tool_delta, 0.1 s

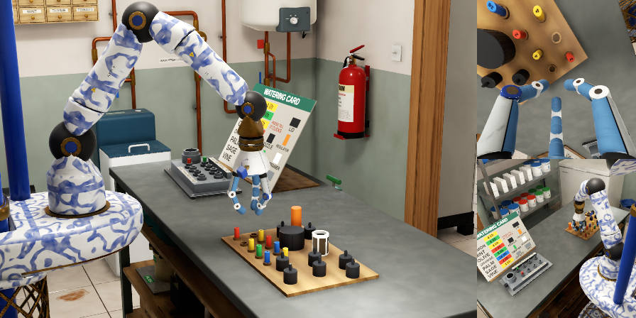R 24 543 1614, -1 100 1, -71 -1 71, 29, tips 0 -22 146, 19 12 147, -19 11 147. Base. Camera 620, 0 25 97, 100 2 0

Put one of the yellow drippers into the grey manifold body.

R519460509501500500501t500500500i501500500m500500500 B500500500
